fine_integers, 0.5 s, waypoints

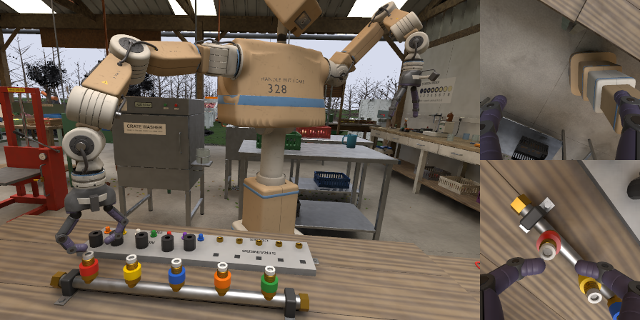R 284 -644 952, 0 -1 -100, -25 97 -1, 31, tips 0 -24 130, 0 24 130. L 303 358 1261, 0 0 -100, 0 -100 0, 126, tips 0 75 146, 0 -74 147. Base. Camera 848 -580 1275, -87 44 -23, 44 90 4
28376,-64389,95209,-3931,31151,-88,3128,0,-2399,13013,0,2388,13030,30330,35838,126104,-31409,-6,32,12610,0,7457,14601,0,-7409,14653,0,0,0

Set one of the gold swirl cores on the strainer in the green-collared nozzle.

30879,-43963,95735,-3943,31166,-67,3206,0,-2471,12975,0,2415,13039,30318,35923,126080,-31427,-6,17,12610,0,7458,14601,0,-7410,14652,4,16,1
